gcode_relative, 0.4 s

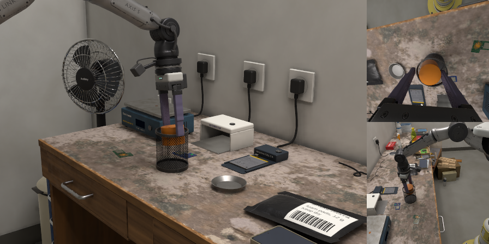R 497 309 101, 10 -15 -98, -52 83 -18, 65. Camera 646 -822 448, -11 96 -28, 99 11 0

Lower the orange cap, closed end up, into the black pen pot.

G91 G1 X-0.6 Y0.2 Z-0.7 A0.2 B0.0 C0.0 S66.0
